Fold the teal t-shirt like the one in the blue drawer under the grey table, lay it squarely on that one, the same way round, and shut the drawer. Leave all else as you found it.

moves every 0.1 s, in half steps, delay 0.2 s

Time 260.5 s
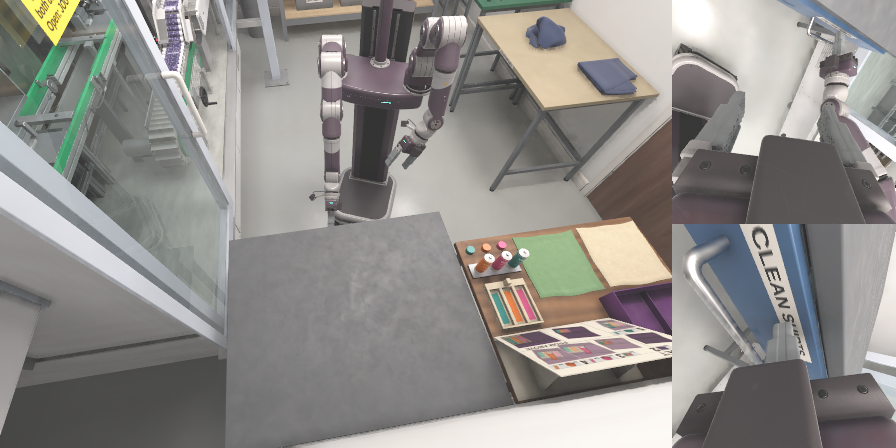C558 R489809431495557418497418443000e493717514 L558754475452586484418450473085e586638505

R501498494
hold
R501498497
R501498497
R501498494
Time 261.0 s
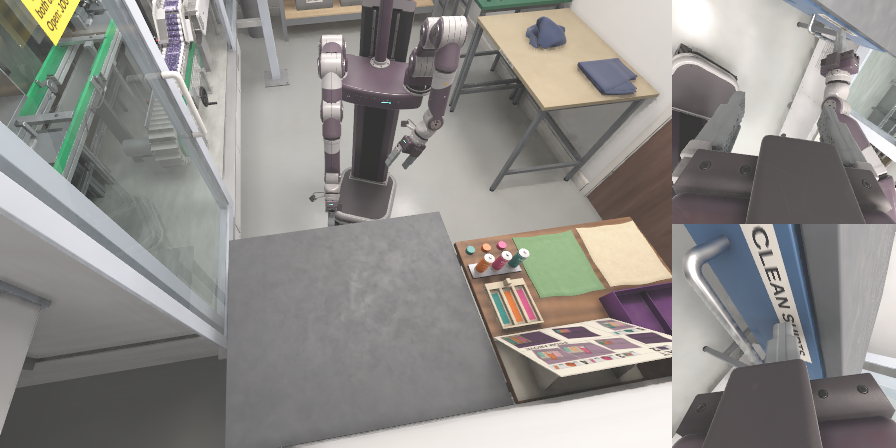C558 R489809429495557418497418443000e493717514 L558754475452586484418450473085e586638505

hold
R501498497
R501498497
R502498496
R501498494
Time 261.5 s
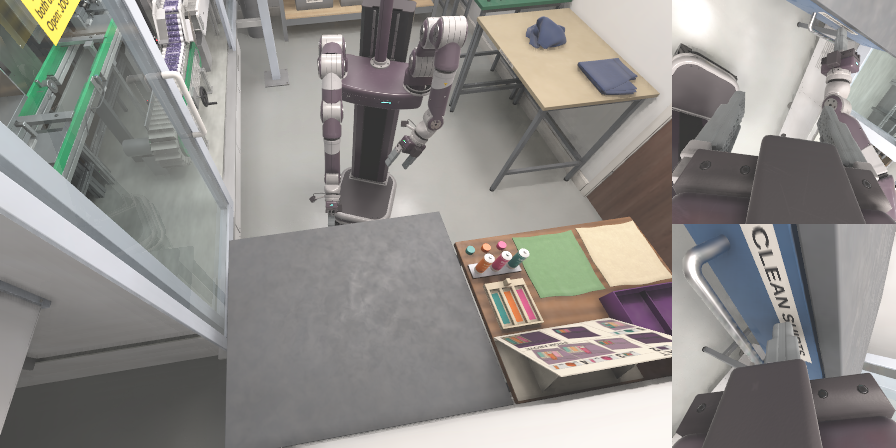C558 R489809428495557418497418443000e494718514 L558754475452586484418450473085e586638505

hold
R502498492
R500498500
hold
hold
hold
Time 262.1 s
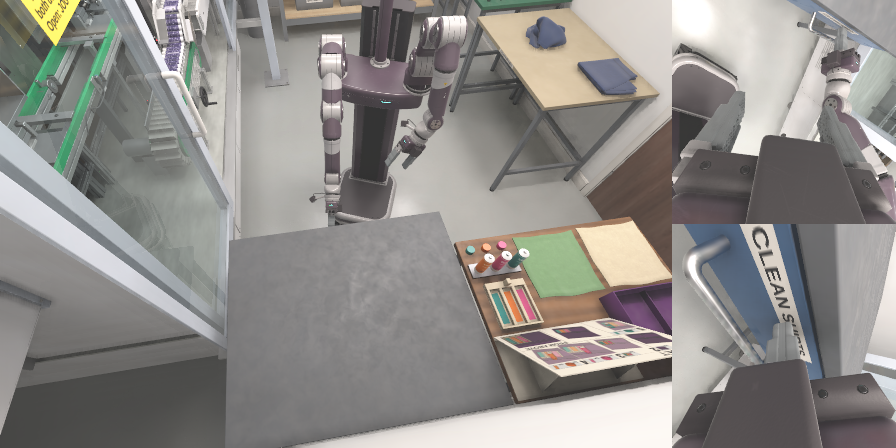C558 R489809428495557418497418443000e494718514 L558754475452586484418450473085e586638505

hold
hold
R498492515
R496488531503500501500
R494488539
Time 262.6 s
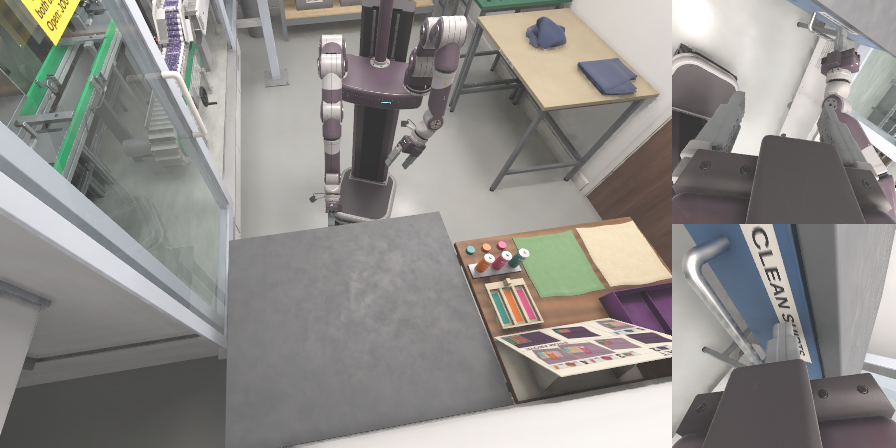C558 R489808429495557418497418443000e493717514 L558754475452586484418450473085e586638505

R493488538
R493488538502500499500
R494488539504500500500
R495488536
R494488535
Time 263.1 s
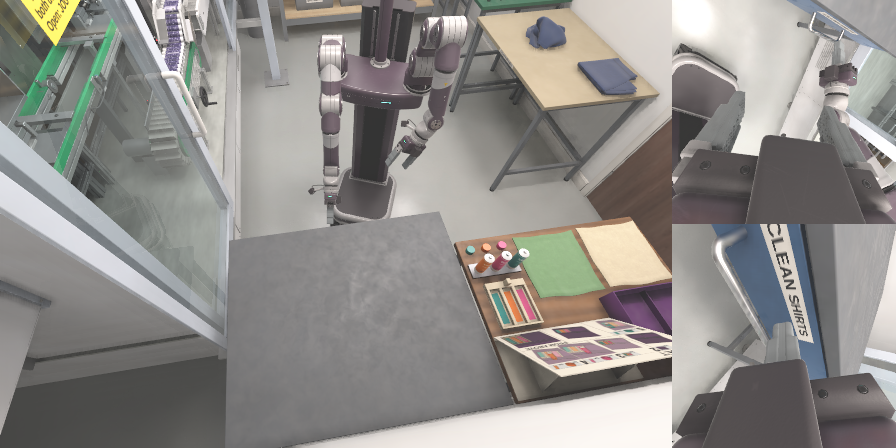C558 R488805439495559419497419441000e492708515 L558754475452586484418450473085e586638505

R495492522
R498496508
hold
hold
R493482519504502500540
R488462536507506500540
